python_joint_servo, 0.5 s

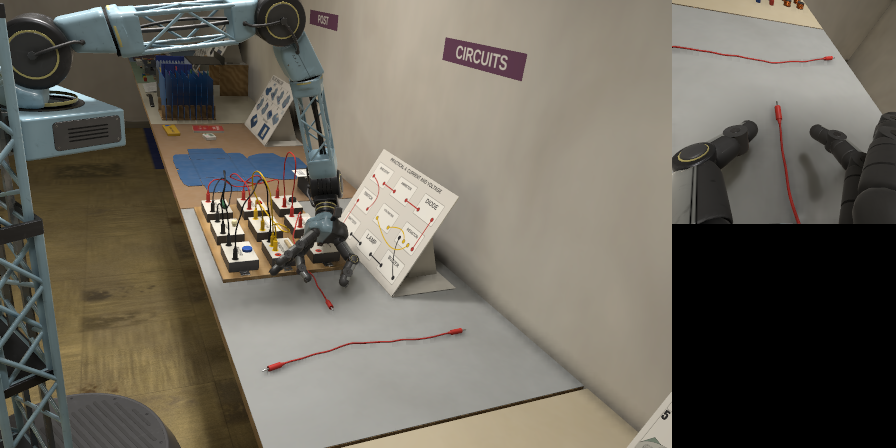R joints 28 75 5 89 117 -65 63, 507 -428 50, -59 -56 -58, -76 63 16, 70, tips 0 -48 174, 30 123 159, 0 46 177, -30 125 157. Torso joints 707. Base. Camera -431 -1201 712, 72 58 -39, 65 -75 8
arm.servo_j([0.480, 1.301, 0.082, 1.550, 2.043, -1.140, 1.102])
arm.gripper.move(0.070)
arm.move_thumb(0.000, -0.048, 0.174)
arm.move_index(0.030, 0.123, 0.159)
arm.move_middle(0.000, 0.046, 0.177)
arm.move_ring(-0.030, 0.125, 0.157)
torso.move(0.707)
base.move(0.000, 0.000, 0.000)

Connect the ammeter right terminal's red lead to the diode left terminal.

arm.servo_j([0.472, 1.336, 0.079, 1.512, 2.055, -1.164, 1.102])
arm.move_thumb(0.000, -0.047, 0.174)
arm.move_index(0.030, 0.126, 0.157)
